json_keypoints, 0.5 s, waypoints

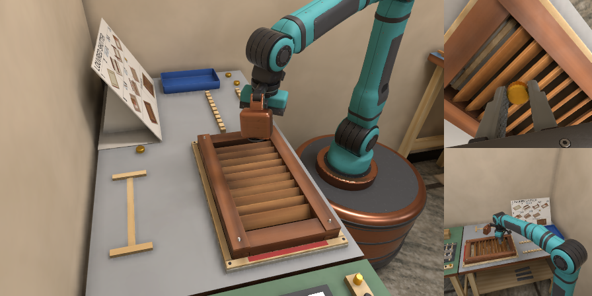R 575 297 115, 0 0 -100, -89 46 0, 25. Camera 793 966 607, -13 -77 -62, -99 16 2
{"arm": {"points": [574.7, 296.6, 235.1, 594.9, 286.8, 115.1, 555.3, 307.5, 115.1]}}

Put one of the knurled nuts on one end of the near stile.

{"arm": {"points": [518.8, 215.1, 215.1, 528.8, 215.6, 95.1, 508.8, 214.7, 95.1]}}
